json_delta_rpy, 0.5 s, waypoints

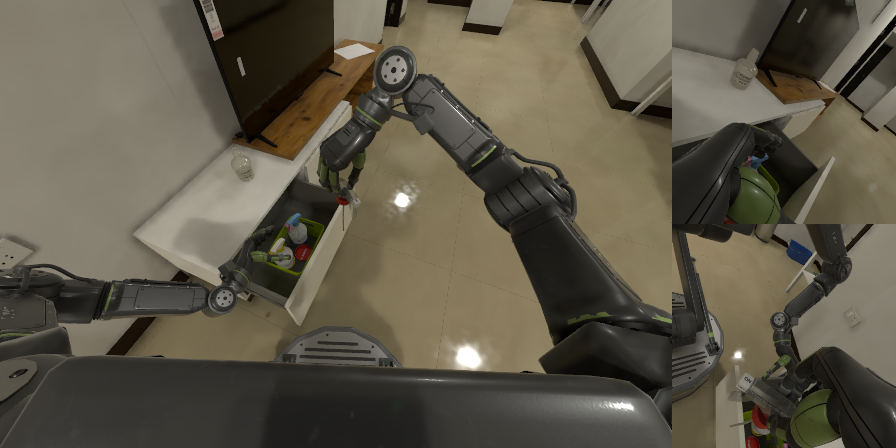R 440 0 776, 0 0 -100, -54 84 0, 14, tips 15 30 125, 22 59 127, 4 60 125, -13 59 121, -27 55 109. L 429 190 540, 54 -77 -34, -82 -57 1, 96, tips 15 12 123, 21 -106 124, 4 -107 126, -12 -107 122, -28 -104 102. Base. Camera 92 4 1139, 57 2 -82, 4 -100 0

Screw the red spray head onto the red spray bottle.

{"right": {"position": {"x": 0.4, "y": -1.0, "z": -0.2}, "rotation": {"roll": -0.1, "pitch": 0.0, "yaw": -0.5}, "grip": 0.00, "thumb": {"thumb_x": -0.3, "thumb_y": 24.9, "thumb_z": -9.0}, "index": {"index_x": -1.9, "index_y": -15.2, "index_z": -5.6}, "middle": {"middle_x": 0.1, "middle_y": -3.3, "middle_z": -1.2}, "ring": {"ring_x": 0.7, "ring_y": -4.4, "ring_z": -2.0}, "little": {"little_x": -0.1, "little_y": -0.1, "little_z": 0.0}}, "left": {"position": {"x": 0.2, "y": -0.5, "z": -0.1}, "thumb": {"thumb_x": 0.0, "thumb_y": -0.1, "thumb_z": 0.5}, "index": {"index_x": -0.1, "index_y": 0.4, "index_z": 0.9}, "middle": {"middle_x": 0.0, "middle_y": -0.2, "middle_z": 0.0}, "ring": {"ring_x": -0.2, "ring_y": -0.3, "ring_z": 0.4}}, "base": {"forward": 23.7, "left": -114.2, "turn_left": 2.9}}
